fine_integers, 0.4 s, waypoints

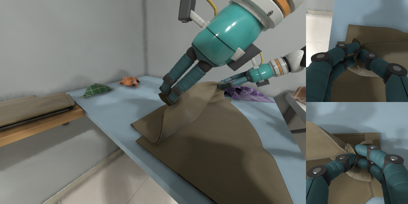R 631 -305 43, 54 65 -54, 77 -64 0, 0, tips 0 -8 145, 12 5 146, -12 5 146. L 401 -41 93, 39 47 -79, 77 -64 0, 0, tips 0 9 145, 12 -4 146, -12 -5 146. Base. Head 0 25. Camera 194 0 168, 91 0 -42, 0 -100 0
63108,-30454,4256,-22124,-10407,-12148,0,0,-843,14488,1151,467,14601,-1152,538,14577,40124,-4110,9271,-24784,-11616,-8511,0,0,850,14492,1152,-398,14602,-1151,-504,14595,0,0,0,-12,4369

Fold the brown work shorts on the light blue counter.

63052,-30465,4244,-21857,-10282,-12444,0,0,1875,12810,1152,-1620,13423,-1152,-1541,13471,40038,-4195,9187,-24618,-11550,-8808,0,0,-1928,12750,1151,1808,13347,-1151,1571,13490,2,-1,0,5,4369
